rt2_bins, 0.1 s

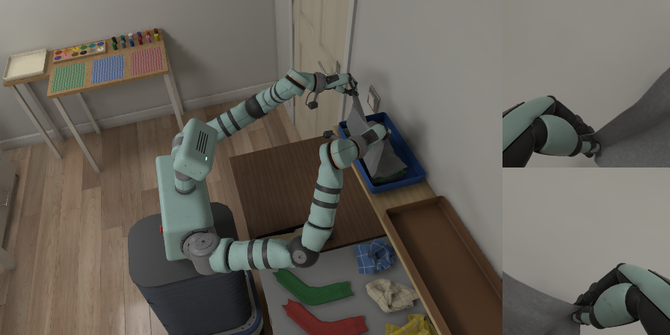R 662 -135 1374, 59 39 -71, 77 0 64, 0, tips 12 35 105, 19 40 105, 3 38 106. L 660 70 1367, 64 -9 -77, -77 1 -64, 0, tips 13 -37 105, 18 -44 106, 4 -37 104. Base. Camera 181 -884 2262, 8 64 -76, 97 -22 -9

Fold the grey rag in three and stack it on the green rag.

0 135 129 124 128 128 128 254 128 128 128 128 128 128 128 128 128 134 128 124 128 128 128 255 128 128 128 128 128 128 128 128 128 128 128 128
